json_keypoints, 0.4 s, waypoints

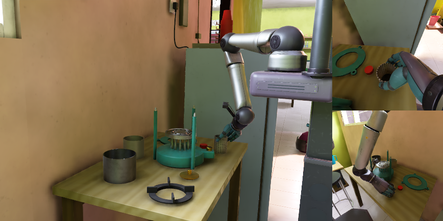R 369 -230 73, 64 0 -77, 0 -100 1, 61, tips 15 6 125, 21 80 126, 4 83 125, -13 78 122, -28 90 109. Base. Camera -120 1161 470, 50 -85 -18, -86 -51 2
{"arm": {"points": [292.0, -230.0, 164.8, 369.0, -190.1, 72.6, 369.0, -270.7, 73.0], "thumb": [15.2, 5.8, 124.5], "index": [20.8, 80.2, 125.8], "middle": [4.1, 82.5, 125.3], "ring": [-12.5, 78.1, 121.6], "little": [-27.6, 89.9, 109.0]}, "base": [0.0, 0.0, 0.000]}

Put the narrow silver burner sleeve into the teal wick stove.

{"arm": {"points": [291.9, -229.4, 177.2, 368.8, -198.7, 85.0, 368.9, -261.0, 85.4], "thumb": [18.8, 56.7, 110.6], "index": [20.3, 51.1, 118.6], "middle": [3.9, 65.9, 122.0], "ring": [-12.6, 70.7, 120.6], "little": [-27.6, 86.9, 110.0]}}
